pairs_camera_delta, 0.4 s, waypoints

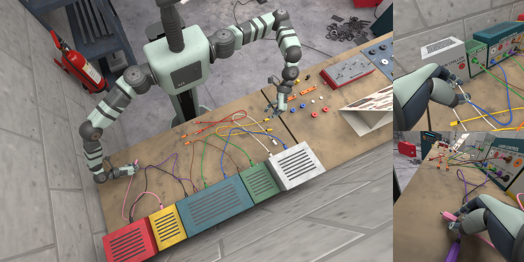R -365 198 1103, 18 -21 96, 98 10 -17, 6, tips 12 26 105, 13 52 106, 5 37 63, -8 34 55. L 350 -85 901, -49 48 73, -33 -87 36, 12, tips 12 -22 104, 13 -57 105, 6 -36 62, -8 -34 55. Base. Camera 1092, -8 -35 -93

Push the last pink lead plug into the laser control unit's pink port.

R: position x=-1 y=-8 z=-23 rotation rx=+0.0 ry=+0.1 rz=+0.0 grip=-6 thumb thumb_x=+2 thumb_y=+14 thumb_z=-4 index index_x=+3 index_y=-14 index_z=-5 middle middle_x=+0 middle_y=+0 middle_z=-5 ring ring_x=+0 ring_y=+0 ring_z=-3 | L: position x=+0 y=+0 z=+0 rotation rx=+0.0 ry=-0.1 rz=+0.0 grip=+1 thumb thumb_x=+0 thumb_y=+0 thumb_z=+0 index index_x=+0 index_y=+0 index_z=+0 middle middle_x=+0 middle_y=+0 middle_z=+0 ring ring_x=+0 ring_y=+0 ring_z=+0 | base forward=+0 left=+0 turn_left=+0.0
